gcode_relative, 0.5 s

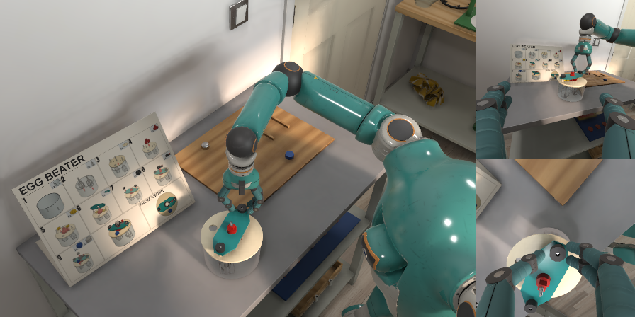R 456 -200 145, 0 0 -100, -99 10 0, 30, tips 0 -24 146, 12 23 147, -12 23 147. L 454 196 198, 36 -93 -7, -93 -37 0, 126, tips 0 75 145, 12 -74 147, -12 -74 147. Base. Camera 574 609 1170, -9 -69 -72, -99 14 0

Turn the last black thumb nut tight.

T1 G91 G1 X-2.2 Y2.9 Z0.6 A0.0 B0.1 C62.4 S30.2
